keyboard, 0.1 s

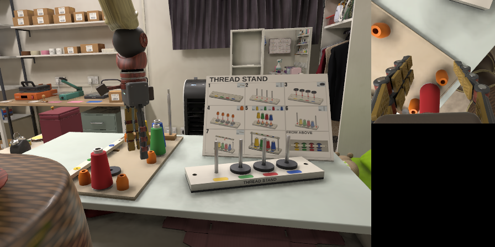R -133 238 675, 1 100 -1, 42 -1 -91, 72. Base. Camera 1142, -1 25 97, 100 3 0

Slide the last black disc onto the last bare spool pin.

> a21 f3 w11 q1
